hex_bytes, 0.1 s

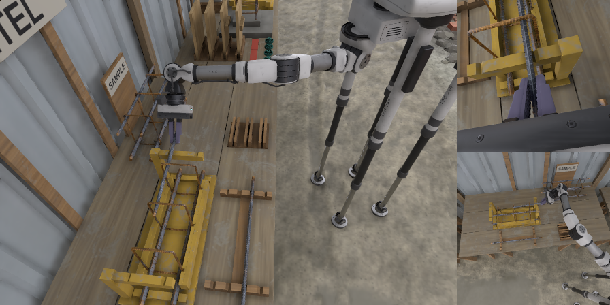R -236 708 694, -8 75 -66, -99 0 12, 10. Base. Camera 873, -5 75 66, 100 7 0

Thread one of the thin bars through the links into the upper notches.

80A8188167F18307F2FF5800800800
